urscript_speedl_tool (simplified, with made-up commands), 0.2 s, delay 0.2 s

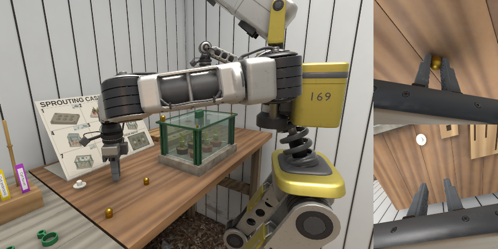R 98 95 1144, 0 100 0, -79 0 61, 29. L -247 337 648, 0 100 0, -13 0 99, 18. Base. Camera 1156, -1 25 97, 100 2 0

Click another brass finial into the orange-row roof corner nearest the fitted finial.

right: speedl(in_tool([0.000, 0.000, 0.000, 0.00, 0.00, 0.00]), a=5)
right: rq_move(189)
left: speedl(in_tool([-0.126, 0.000, -0.204, 0.00, 0.00, 0.00]), a=5)
left: rq_move(234)
set_base([0.000, 0.000, 0.00])
